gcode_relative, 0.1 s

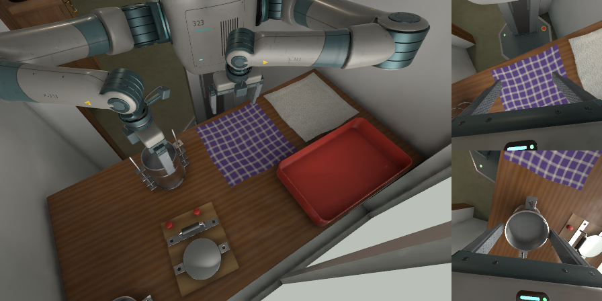R 445 -281 936, 0 -1 -100, 92 40 0, 116. L 319 -7 931, -23 0 -97, 0 100 0, 128. Base. Camera 837 -172 1527, -50 12 -86, 29 96 -3

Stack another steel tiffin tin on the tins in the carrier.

G4 P0
